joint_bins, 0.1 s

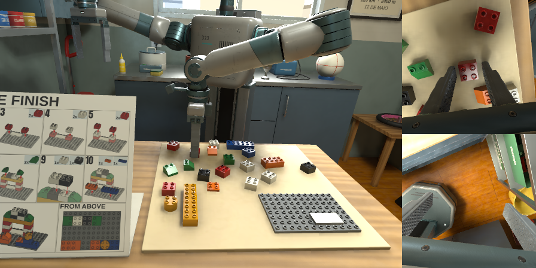R joints 127 63 -106 117 -68 98 -127, 484 -360 271, 0 0 -100, 0 -100 0, 128. L joints 100 30 -113 113 -89 70 14, 539 116 29, 0 0 -100, -92 -39 0, 47. Torso joints 633. Base. Camera 1198 438 399, -83 -39 -39, -44 90 5

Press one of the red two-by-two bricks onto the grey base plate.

128 128 128 128 128 128 128 255 128 128 128 128 128 128 128 36 128 128 128 128
